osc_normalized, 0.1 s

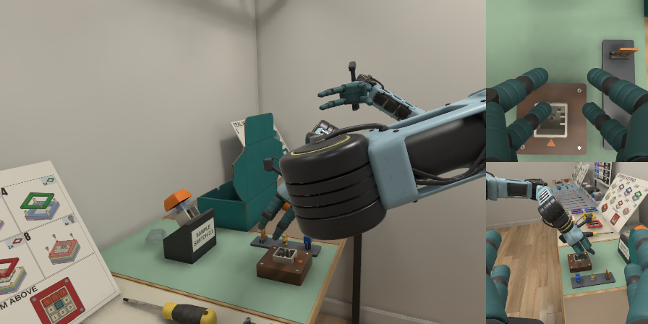R 478 -161 351, -13 98 -13, 99 12 -8, 112, tips 19 -66 131, 19 66 131, -19 66 131, -19 -66 131. L 495 185 91, 51 12 -85, 23 -97 0, 33, tips 19 25 131, 19 -24 130, -19 -23 131, -19 23 130. Base. Camera 112 744 378, 63 -75 -21, -77 -63 -5

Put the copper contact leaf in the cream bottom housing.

[0.002, -0.001, -0.001, 0.000, 0.000, 0.000, -1.00, 0.000, 0.000, 0.000, 0.000, 0.000, 0.000, 0.000, 0.000, 0.000, 0.000, 0.000, 0.000, 0.105, -0.074, 0.008, 0.000, 0.000, 0.000, 0.46, 0.000, 0.048, 0.012, 0.000, -0.057, 0.016, 0.000, -0.057, 0.016, 0.000, 0.057, 0.016, 0.000, 0.000, 0.000]
